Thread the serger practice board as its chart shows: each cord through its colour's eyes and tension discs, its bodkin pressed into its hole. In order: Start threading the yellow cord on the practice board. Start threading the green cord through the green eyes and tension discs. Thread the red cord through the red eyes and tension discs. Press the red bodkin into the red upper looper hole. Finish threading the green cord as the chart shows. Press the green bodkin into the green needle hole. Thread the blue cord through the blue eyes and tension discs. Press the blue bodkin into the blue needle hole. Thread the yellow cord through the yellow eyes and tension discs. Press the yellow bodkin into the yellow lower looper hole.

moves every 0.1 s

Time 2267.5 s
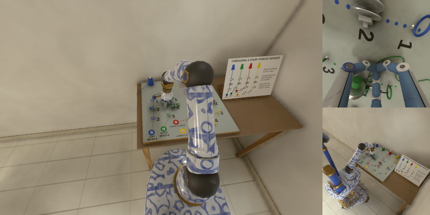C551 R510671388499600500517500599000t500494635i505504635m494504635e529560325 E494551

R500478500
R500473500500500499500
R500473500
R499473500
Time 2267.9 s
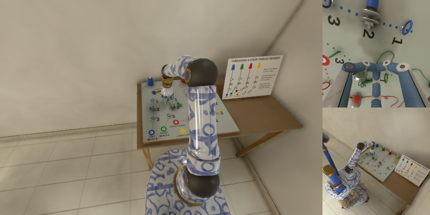C551 R510659388500600500517500599000t500494635i505504635m494504635e529556321 E494551

R500475500
R500485500499500500500
hold
hold
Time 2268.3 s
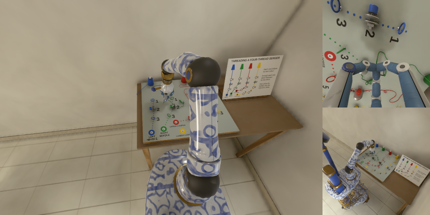C551 R510654388500600500517500599000t500494635i505504635m494504635e529554319 E494551

hold
hold
hold
hold
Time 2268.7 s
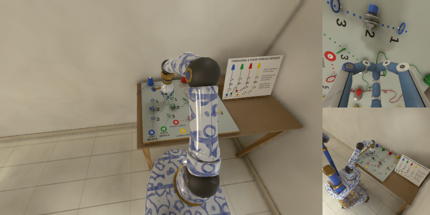C551 R509654388500600499517500599000t500494635i505504635m494504635e529554319 E494551

hold
hold
hold
hold
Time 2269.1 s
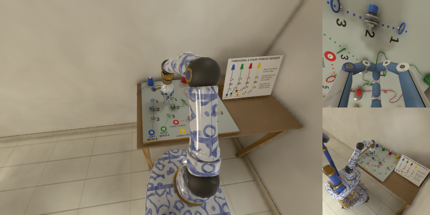C551 R509654388500600499517500599000t500494635i505504635m494504635e529554319 E494551

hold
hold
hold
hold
